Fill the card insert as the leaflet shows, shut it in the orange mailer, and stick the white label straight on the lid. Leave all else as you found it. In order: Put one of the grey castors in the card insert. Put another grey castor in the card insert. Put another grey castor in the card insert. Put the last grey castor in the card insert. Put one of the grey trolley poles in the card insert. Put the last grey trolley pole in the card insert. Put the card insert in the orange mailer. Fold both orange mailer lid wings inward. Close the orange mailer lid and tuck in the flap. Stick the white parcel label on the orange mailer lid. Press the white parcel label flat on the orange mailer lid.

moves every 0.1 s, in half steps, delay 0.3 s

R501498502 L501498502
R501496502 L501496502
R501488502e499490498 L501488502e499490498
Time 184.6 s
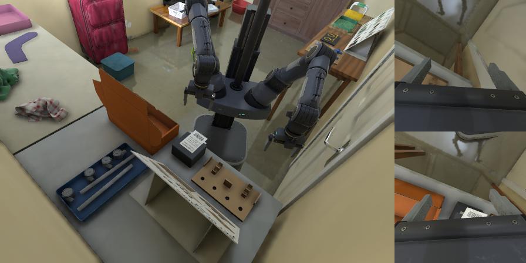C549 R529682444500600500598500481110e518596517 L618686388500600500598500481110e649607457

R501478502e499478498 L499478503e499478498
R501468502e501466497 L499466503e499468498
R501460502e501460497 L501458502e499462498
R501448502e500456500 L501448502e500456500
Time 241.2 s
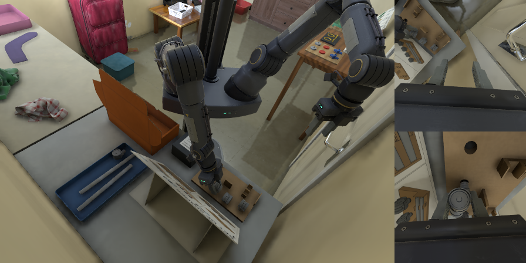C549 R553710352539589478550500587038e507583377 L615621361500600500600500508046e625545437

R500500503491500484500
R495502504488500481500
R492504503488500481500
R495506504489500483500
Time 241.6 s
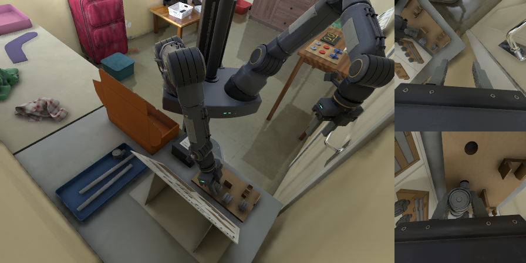C549 R553710352543586475550500587038e507584377 L615621361500600500600500508046e625545437

R496506505491500484500
R497506502492500486500
R497506502494500489512
R497504502495500494500
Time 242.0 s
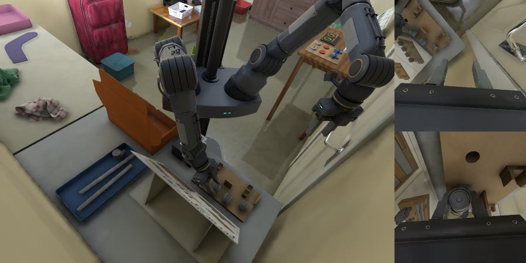C549 R552711352555577468550500586038e502590373 L615621361500600500600500508046e625545437

hold
hold
hold
hold
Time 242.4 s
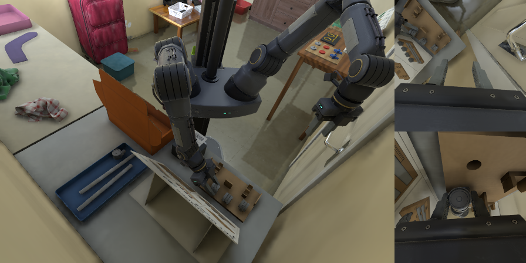C549 R552713353559573466550500586050e500593372 L615621361500600500600500508046e625545437

R494456505503502500497
R483414511508506501500
R461398518524524505500
R438408525539542508500
R422418529547554509500
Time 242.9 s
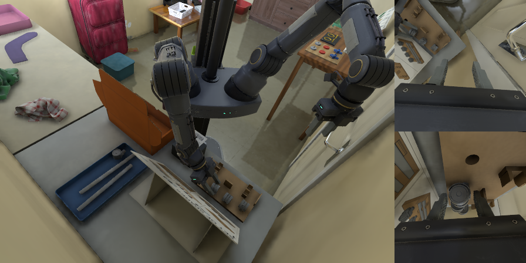C549 R550704353558574466552498585050e497585375 L615621361500600500600500508046e625545437

R414422533550560510500
R408426535549564508500
R404426536545568506500
R399430536542568503500
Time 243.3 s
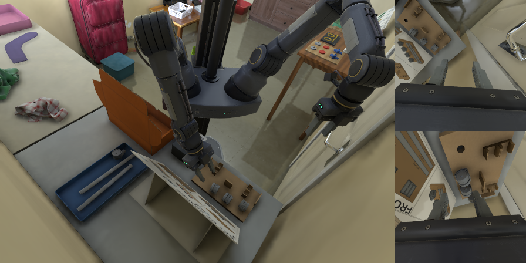C549 R538689357544585471574483565047e487568385 L615621361500600500600500508046e625545437

R397432536540570500500
R394438536539570498500
R392446537538572496500
R391456535536572495500
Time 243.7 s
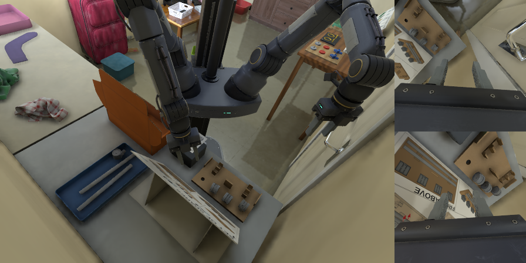C549 R515672364528595484596473509047e470552408 L615621361500600500600500508046e625545437

R389468537535572493500
R394486536534572495500
R397502536533574497500
R401522535533574500500
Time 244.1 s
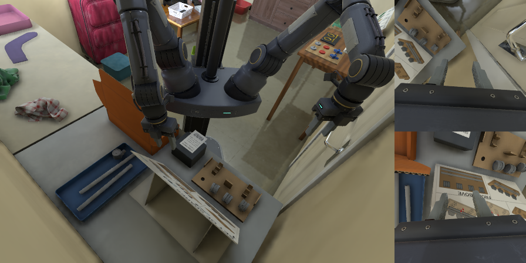C549 R493663371526597495586475455047e464547423 L615621361500600500600500508046e625545437

R405538537532574506500
R409556536527574512500
R412570540522572519500
R414584538515572523500
